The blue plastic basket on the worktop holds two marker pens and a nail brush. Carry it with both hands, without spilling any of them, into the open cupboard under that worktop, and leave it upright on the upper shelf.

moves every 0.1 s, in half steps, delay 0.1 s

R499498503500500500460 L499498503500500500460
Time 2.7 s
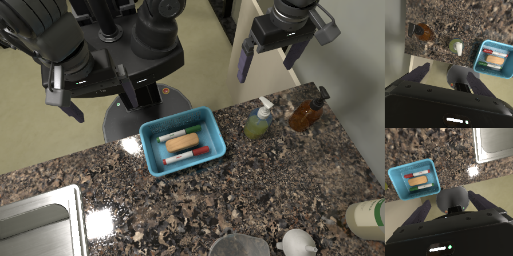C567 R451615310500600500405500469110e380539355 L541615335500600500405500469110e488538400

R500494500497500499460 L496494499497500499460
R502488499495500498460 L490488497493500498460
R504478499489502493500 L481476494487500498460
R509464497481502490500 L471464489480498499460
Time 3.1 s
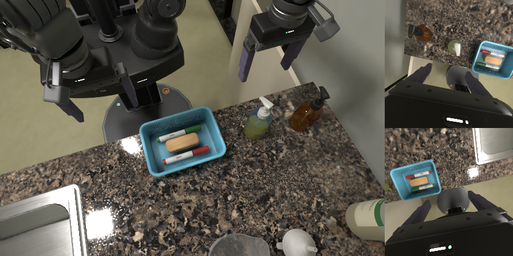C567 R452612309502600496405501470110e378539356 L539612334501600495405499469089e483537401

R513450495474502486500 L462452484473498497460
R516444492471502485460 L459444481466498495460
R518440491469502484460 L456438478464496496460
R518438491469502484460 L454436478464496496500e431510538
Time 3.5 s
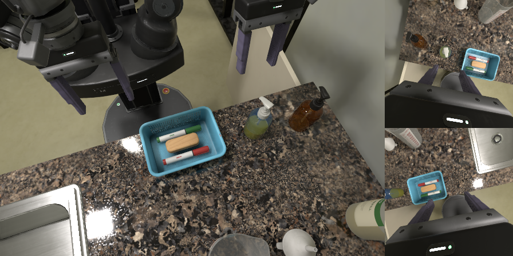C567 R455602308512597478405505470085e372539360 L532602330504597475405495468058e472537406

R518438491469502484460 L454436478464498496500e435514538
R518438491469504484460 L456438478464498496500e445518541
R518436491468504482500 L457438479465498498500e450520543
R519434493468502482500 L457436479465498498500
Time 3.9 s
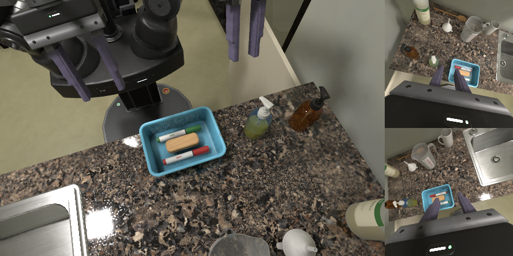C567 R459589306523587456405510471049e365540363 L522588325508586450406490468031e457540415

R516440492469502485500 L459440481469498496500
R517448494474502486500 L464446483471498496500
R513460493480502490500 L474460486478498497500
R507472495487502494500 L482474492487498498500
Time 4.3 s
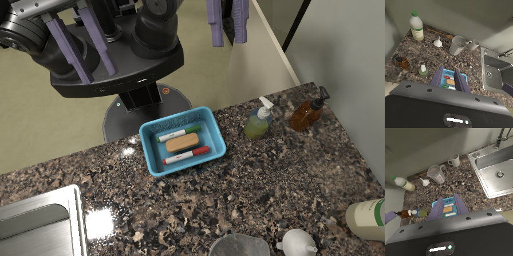C567 R463576304531572439406515470031e361540366 L514576321512572432406486469031e448545424

R504486499492500496500 L490486495492500501500
hold
L500500500500500500500
hold
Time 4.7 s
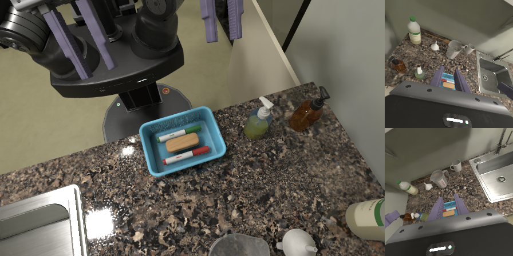C567 R464573304533568435406515469031e360541366 L512573320512568428406484469031e446546427

hold
R500502500 L501502502
R500508500e500510500 L501508502e497510497
R500518500e500520500 L500518500e497522497
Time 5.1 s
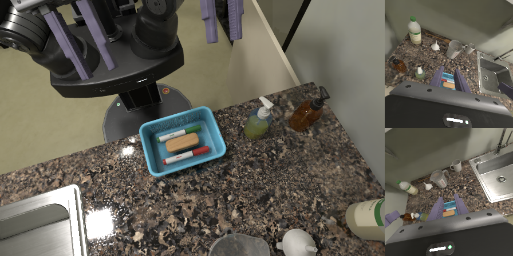C567 R464574304533568435406515469031e360541366 L512574320512569428406484469031e446547427

R500528500e500530500 L500528500e499530498
R500536500e500536500 L500534500e500536500
R498544501e500540500 L501542502e499542503
R498550501e497542499 L500550500e499542503
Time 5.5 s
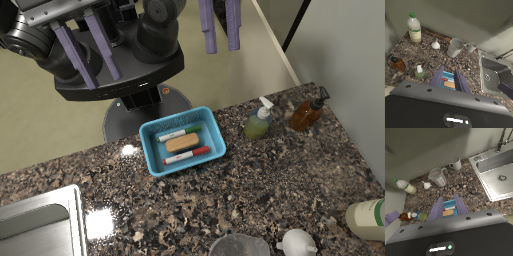C567 R463583304533569435406515469031e360549366 L512582320512569428406484469031e446555426

R501548502e499542498 L500548500e499542503
R501540502e500540500 L500542500e498542501
R500538500e501540502 L501540502e498542501
R500540500e500540500 L499540503e500542500
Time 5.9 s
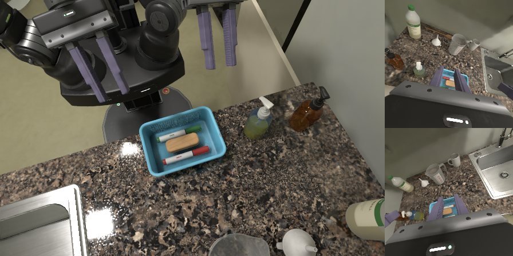C567 R464591304533568435406515469031e360556366 L512591320512569428406484469031e445562427

R500542500e500540500 L498540501e501542502
R501538502e500540500 L500538500e500540500
R498538501e500540500 L500540500e500540500
R500538500e500540500 L500538500e500540500
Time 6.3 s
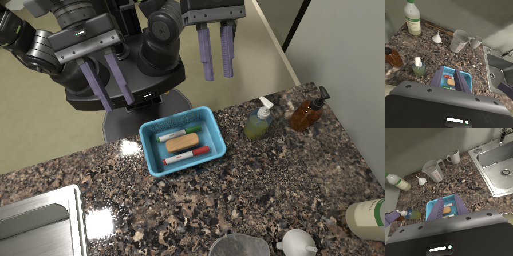C567 R464600304533568435406515469031e360565366 L512600320512569428406484469031e445571427

R500540500e500540500 L500540500e500540500
R500540500e500540500 L500540500e500540500
R500540500e500540500 L500540500e498540501
R500538500e500540500 L501538502e500540500
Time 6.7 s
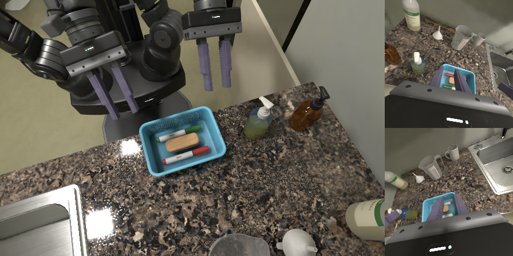C567 R464611304533569435406515469031e360576366 L512611320512569428406484469031e445582427

R501538502e500540500 L501538502e500542500
R499540503e500542500 L498540501e500542500
R498540501e500542500 L498540501e500542500
R500540500e500542500 L500540500e500542500
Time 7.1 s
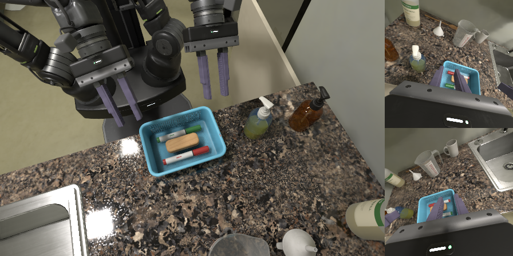C567 R463619304533569435406515469031e360583366 L512619320512569428406484469031e445589427

R500540500e500542500 L500540500e500542500
R500542500e500542500 L500542500e500542500
R500540500e500542500 L500540500e500542500
R500540500e500542500 L500540500e500542500
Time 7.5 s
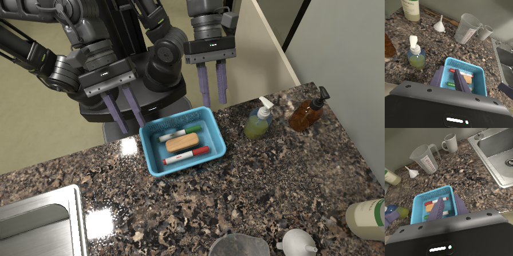C567 R464629304533568435406515469031e360595366 L512629320512569428406484469031e445601427

R501536502e500542500 L501536502e500542500
R501530502e502540499 L501530502e499540498
R500520500e502530499 L500520500e499528498
R500510500e500514500 L500510500e499514498
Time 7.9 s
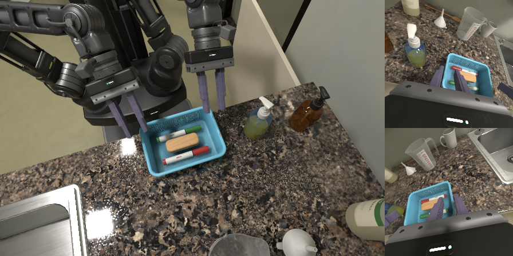C567 R464635304533568435406515469031e360601366 L512635320512569428406484469031e445607427

R498504501
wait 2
R500500500
hold
R501506496 L501506496
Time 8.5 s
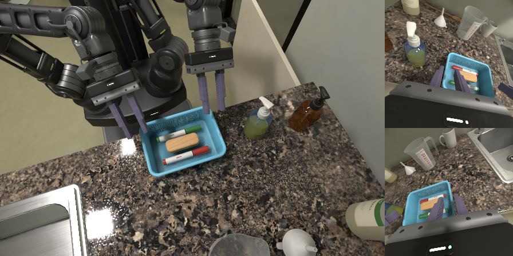C567 R463636304533569435406515469031e360603366 L512636320512569428406484469031e445609426

R504518488 L504518488
R507534478 L506532476
R510546469 L509546467
R513552466500500500495 L508552463500500500495
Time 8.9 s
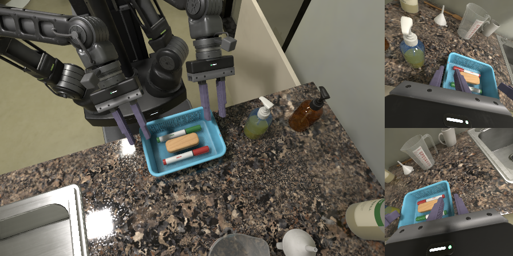C567 R465643299533569435406515469031e362603365 L514643315512569428406484469031e448607425

R518552466 L506552464
R515544471 L504544469
R510532480 L503532478e510492488
R507518489499500498495 L500518487499500498495e503496490
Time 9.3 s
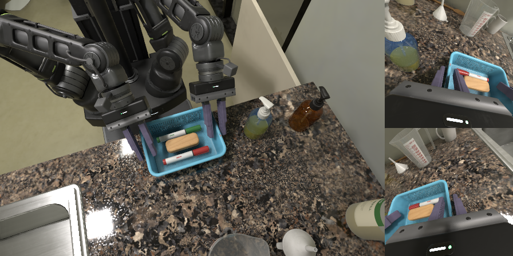C567 R468652293532569435406515469026e365602364 L515652309512569429406484469026e452605423

R503506497 Le501500497
R500500500500500500495 L500500500498500501495
hold
R499500503500500500495 L499500503500500500495
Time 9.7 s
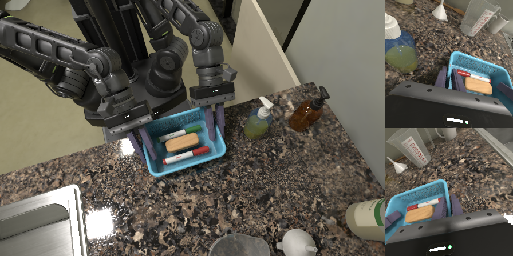C567 R469653292533569435406516469016e366602363 L515653307512568428406484469016e453605422

hold
R500498500500500500497 L498498501500500500497
R500498500
R500498500500500500497 L500496500500500500497
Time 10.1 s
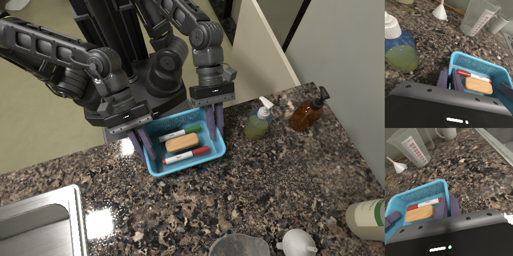C567 R469653292533569435406516469011e366602363 L515653308512568428406484469011e453605422

R501494502 L500494500
R501486502 L498486501
R501474502 L499476503
R499466503 L498466501
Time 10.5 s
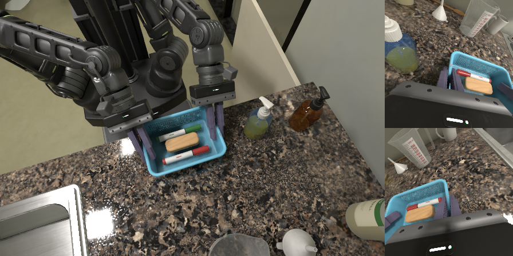C567 R469651292533569435406515469010e366602363 L515651308512568428406484469010e453605421

R501464502 L498464501
R501468502 L500468500
R501476502 L500476500
R501486502 L500486500
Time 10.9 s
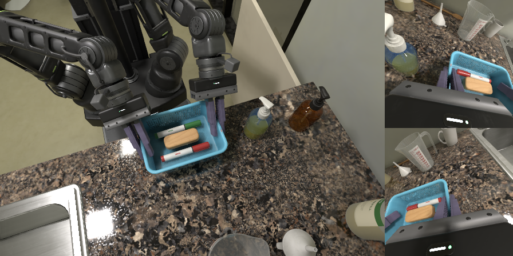C567 R469644292533569435406515469010e366602363 L515644307512569428406484469010e453605421

Le494500496
hold
L498500501
hold
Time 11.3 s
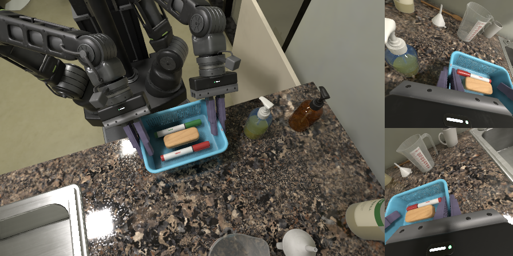C567 R469643292532569435406515469010e367602363 L515643307512569428406484469010e452605420

Le510500509
Le533496527
Le547494536
Le551496537
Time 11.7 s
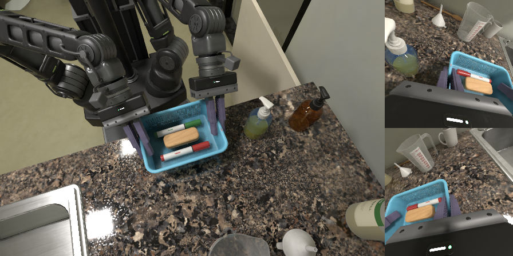C567 R469643292533568435406516469010e367602363 L515643308512568428406484469010e458604425

Le552500532
Le553502530
L498498501e552502526
Le550502522
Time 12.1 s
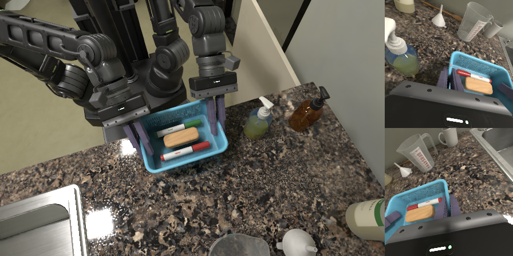C567 R469643292533568435406516469010e366602363 L515643308512569428406484469010e469604432

Le550504520
Le547506519
R498496511 L498494511
R497490527 L494490525
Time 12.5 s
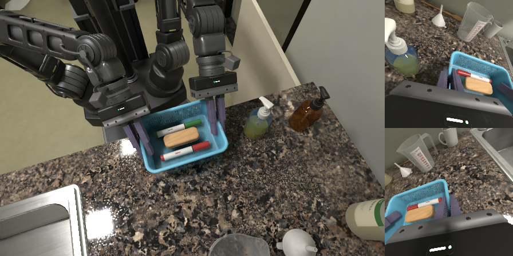C567 R469643293533569435406516469010e366602364 L515643308512569428406484469010e477605436

R495482544 L492482543
R494476560 L494478560
R498472577 L497472575
R504466588 L503466586
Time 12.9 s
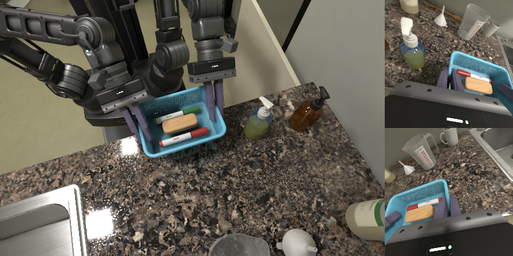C567 R468639303533568435406516469010e364602365 L514639318512568428406484469010e474608442

R513464591 L511464591
R522464590 L520464591
R530464589 L527466588
R536468583 L534468583
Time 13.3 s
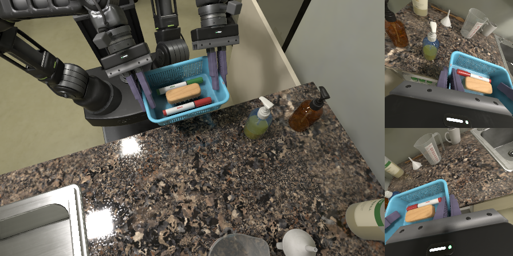C567 R472631325532568434406515470010e367601367 L518631341512568428406484469011e468618455

R530478559e536492513 L528476560
R520488531e522494520 L518486532
R513490519e515496524 L511490519
R510490517e513498523 L510492517
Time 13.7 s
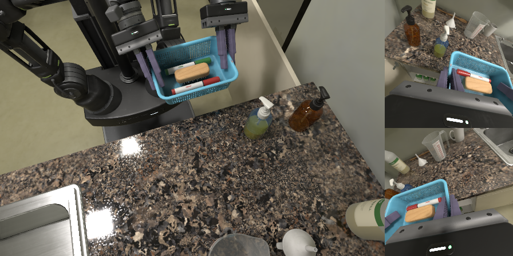C567 R476627334532568435406515470010e372600369 L523627349512568428406484469010e468619457

R510492517e512498521 L508492516
R510492517e514498521 L510492516
R510492517e512498521 L510492516
R510492517e514498522 L510492517
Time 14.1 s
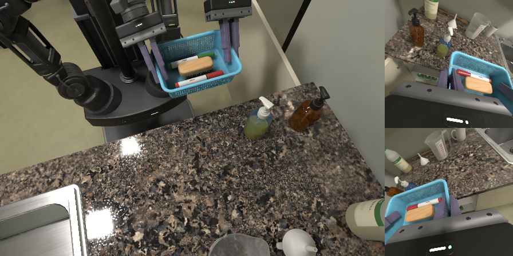C567 R479626339532569435406515469010e375600375 L525626354512568428406484469010e468620458

R514490521e516500528 L512490521
R522484532e528502547 L520484533
R529480545e536504564 L528480543
R526482542e532506561 L525482540
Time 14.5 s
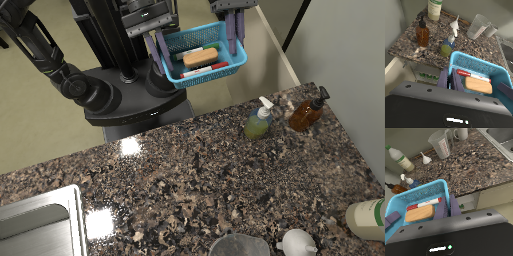C567 R483623345533569435406515469010e379600381 L529623360512568428406484469011e469621459

R518486527e522508545 L516488526
R508492510e513504523 L506494511
hold
R499500498
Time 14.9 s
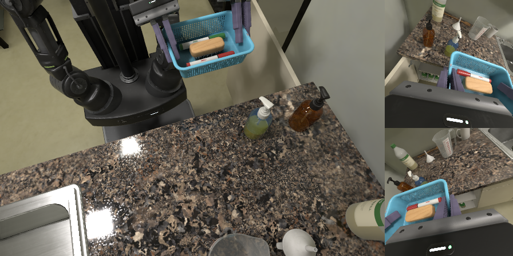C567 R486621350532569435406515469010e384601391 L532621365512568428406484469011e470621459

hold
hold
R499504498 L497504499
R499512498e500514500 L497512497e501512497
R497520499e500526500 L497520497e501522497
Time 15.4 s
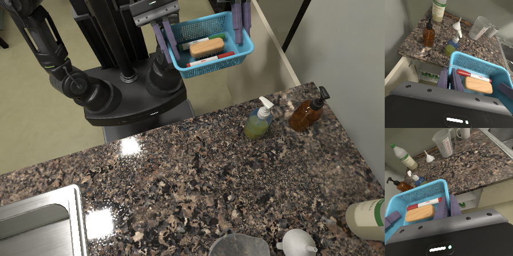C567 R486622350533569435406515469010e384602391 L532622365512568428406484469010e470622459

R497528499e501534502 L497528499e501530497
R499536498e500538500 L497536499e499536498
R499544498e500542500 L497544499e500542500
R499550498e497542499 L497548497e499544503
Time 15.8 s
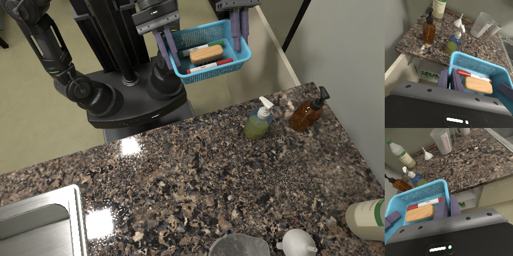C567 R486631350533569435406515469010e384610391 L532631365512568428406484469010e470630459

R499548498e497540499 L497548499e499544503
R499542498e498540501 L497542499e500540500
R499538498e501540502 L497538499e500538500
R499538498e501540502 L497538499e500538500
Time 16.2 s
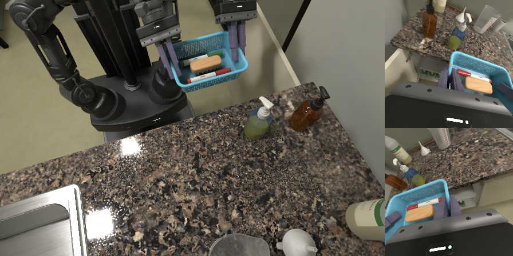C567 R486641350533569435406515469010e383619391 L532641365512568428406484469010e470640460

R499538498e501540502 L497538499e501538497
R499538498e500540500 L497538499e501538497
R499538498e500540500 L497538497e501538497
R499540498e501540502 L497540497e502540499
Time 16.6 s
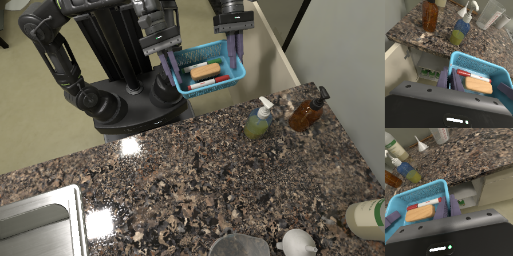C567 R486649350533569435406515469010e383628391 L532650365512568428406484469010e470648460

R499538498e501540502 L497538499e502540499
R500536500e501540502 L497536499e501538497
R499536498e501540502 L497536499e501538497
R499540498e500540500 L497540499e499540498
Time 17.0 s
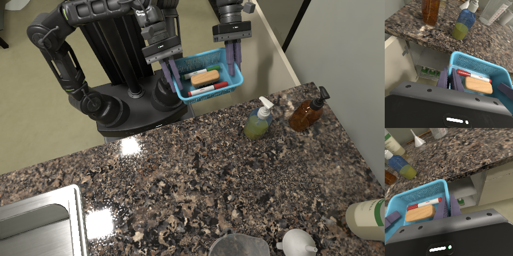C567 R486657350533569435406515469010e383634391 L532657365512568428406484469010e470655460

R499540498e500540500 L497540499e499540498
R499540498e501540502 L497540499e502540499
R499538498e501540502 L499538498e502538499
R500538500e501540502 L499538498e501538497
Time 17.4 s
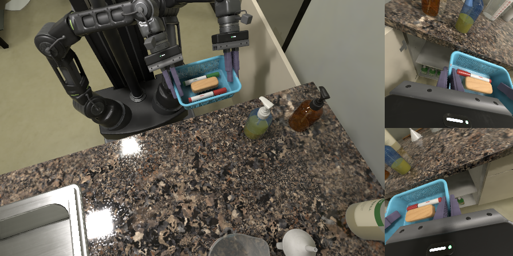C567 R486667350533569435406515469010e383645391 L532667365512568428406484469010e470666460

R500536500e503540501 L497536499e501538497
R499538498e500540500 L497538499e501538497
R499538498e500540500 L497538499e499538498
R499540498e500540500 L497540499e500540500
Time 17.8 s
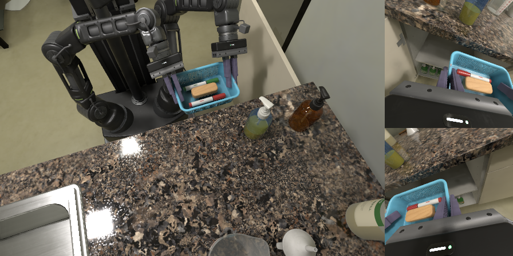C567 R486675350533569435406515469010e383652391 L532675365512568428406484469010e470673460

R499540498e500540500 L497540499e502540499
R499538498e501540502 L497538499e502540499
R499536498e501540502 L497536499e501538497
R499538498e501540502 L497538499e499538498
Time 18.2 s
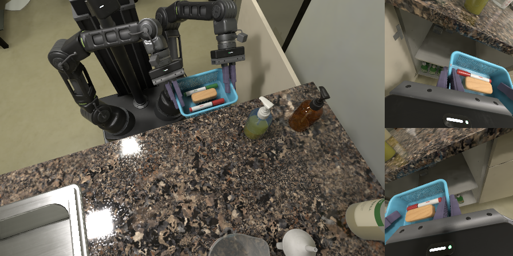C567 R486685350533569435406515469010e383663391 L532685365512568428406484469010e470684460

R500538500e501540502 L497538499e501538497
R500532500e503540501 L497532499e503536497
R499522498e505536502 L497522499e504530494
R499514498e503524503 L497514497e503518497
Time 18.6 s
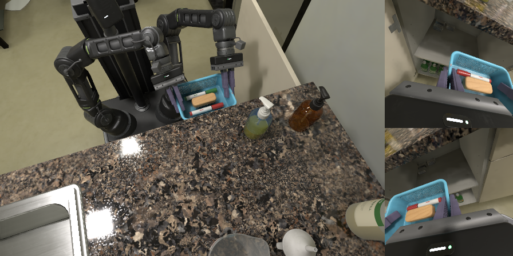C567 R486691350533569435406515469010e384670391 L532691365512568428406484469010e470690459

hold
hold
hold
hold
R501510491 L500510489
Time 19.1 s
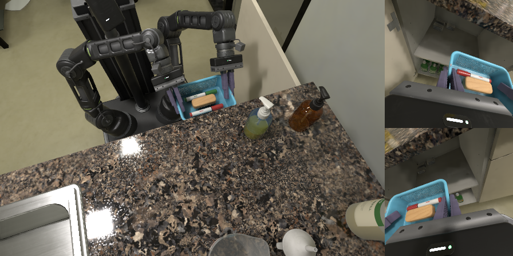C567 R486692350533569435406515469010e384673391 L532693365512568428406484469010e470693459

R505522479e500498487 L505522479
R511534464e499496475 L509534465
R513544453e502496470 L511544454
R518556443e505496477 L515556441
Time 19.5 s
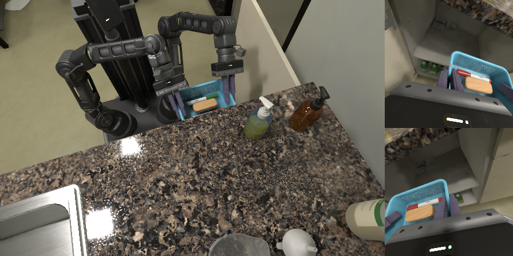C567 R487697346533569435406515469010e384672388 L534697361512568428406484469010e471692459

R520564438e510498480 L520564436
R521566433e516498479 L519566434
R520564431 L518564432
R520562431 L519564429
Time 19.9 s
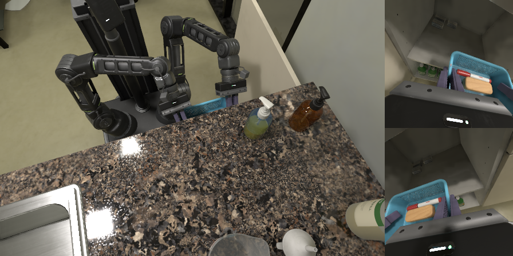C567 R493712330533569435406516469010e387671382 L539712345512568428406484469010e477688454

R522562431 L519562429
R521558429 L521560427
R521556427 L520558425
R522552424 L522554424
